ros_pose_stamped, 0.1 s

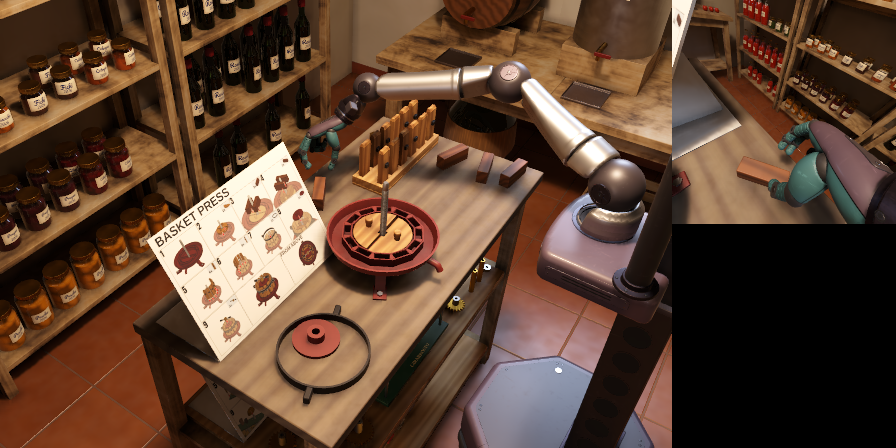R 758 156 99, -18 32 -93, 88 48 -1, 45, tips 15 17 124, 24 77 125, 6 77 125, -10 41 66, -21 39 59. Base. Camera -141 1279 1119, 46 -61 -65, -80 -60 0
pose: {position: {x: 0.7577, y: 0.1561, z: 0.0989}, orientation: {x: -0.504, y: -0.844, z: -0.092, w: 0.159}}
gripper: {position: 0.0451}
thumb: {thumb_x: 0.0151, thumb_y: 0.0170, thumb_z: 0.1238}
index: {index_x: 0.0239, index_y: 0.0771, index_z: 0.1252}
middle: {middle_x: 0.0064, middle_y: 0.0773, middle_z: 0.1250}
ring: {ring_x: -0.0100, ring_y: 0.0406, ring_z: 0.0659}
little: {little_x: -0.0211, little_y: 0.0395, little_z: 0.0595}
base: {forward: 0.0000, left: 0.0000, turn_left: 0.000}

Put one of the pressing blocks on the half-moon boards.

pose: {position: {x: 0.7586, y: 0.1555, z: 0.0640}, orientation: {x: -0.469, y: -0.862, z: -0.092, w: 0.168}}
index: {index_x: 0.0239, index_y: 0.0771, index_z: 0.1251}
middle: {middle_x: 0.0064, middle_y: 0.0773, middle_z: 0.1249}
ring: {ring_x: -0.0101, ring_y: 0.0400, ring_z: 0.0652}
little: {little_x: -0.0215, little_y: 0.0395, little_z: 0.0588}
base: {forward: -0.0001, left: 0.0001, turn_left: 0.000}
